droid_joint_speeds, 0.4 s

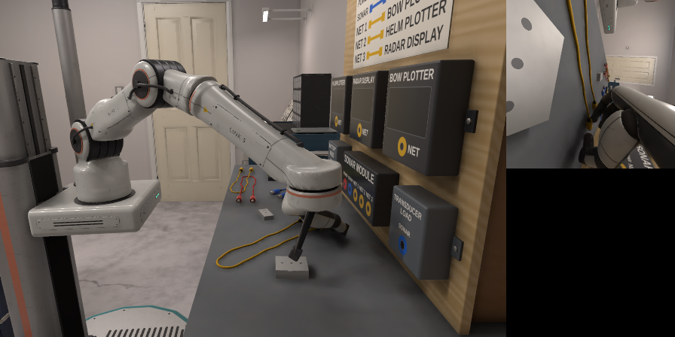R joints 42 60 59 -87 -120 27, 662 -252 862, 68 43 -59, -54 84 0, 14, tips 24 41 155, 24 92 157, 9 61 105, -14 57 94, -30 55 85. Torso joints 456. Base. Camera 448 -959 1175, 5 97 -23, 100 -5 -1

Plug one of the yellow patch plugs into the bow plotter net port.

[0.01, 0.01, 0.00, -0.01, 0.08, -0.02, 0.90, 0.000, 0.000, 0.000, 0.000, 0.000, 0.000, 0.000, 0.000, 0.000, 0.000, 0.000, 0.000, 0.000, 0.000, 0.000, 0.000, 0.000, 0.000, 0.000]
